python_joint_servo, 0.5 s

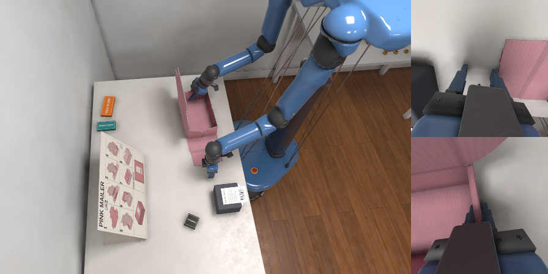R joints -13 -7 88 -12 -55 16, 474 -162 807, 47 -6 -88, 0 -100 7, 16. L joints 11 9 72 0 -81 -18, 472 293 792, 0 0 -100, -12 -99 0, 53. Torso joints 787. Base. Camera 707 859 2180, -16 -47 -87, -97 23 5
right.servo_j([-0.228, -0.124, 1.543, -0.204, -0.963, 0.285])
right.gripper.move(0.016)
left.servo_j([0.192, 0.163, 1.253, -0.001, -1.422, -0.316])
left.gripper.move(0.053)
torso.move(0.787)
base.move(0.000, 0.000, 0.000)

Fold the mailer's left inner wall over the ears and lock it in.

right.servo_j([-0.242, -0.099, 1.470, -0.250, -0.933, 0.317])
right.gripper.move(0.009)
left.servo_j([0.172, 0.131, 1.298, 0.013, -1.384, -0.296])
torso.move(0.785)
